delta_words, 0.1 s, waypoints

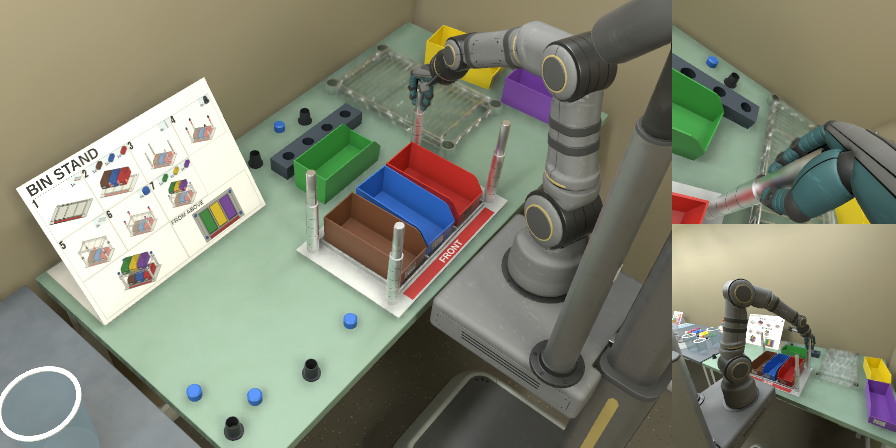R 186 976 1227, 0 100 -1, -43 1 90, 11, tips 13 27 104, 19 52 106, 4 50 105. Base. Camera 1146, 1 74 67, 100 -1 0

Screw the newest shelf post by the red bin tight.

R left 1 cw 15 close 11t503512496i498487496m500495498 B500501500
